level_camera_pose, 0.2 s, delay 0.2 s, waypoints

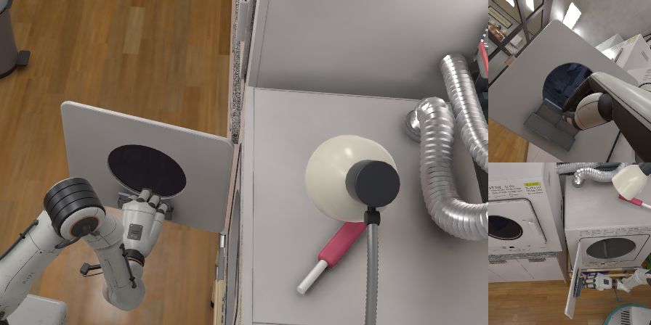R -125 1704 1234, 11 57 81, 7 -82 57, 0, tips 21 59 176, 30 74 178, 5 79 180, -18 73 173, -39 76 155. Camera 2492, 7 77 64, 100 -9 0
R469926559511557581507418557000t500500500i500500500m500500500r500500500l500500500

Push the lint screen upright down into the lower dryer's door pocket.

R469929560513557581509418557001t501506498i499495499m500492497r500501500l500501500
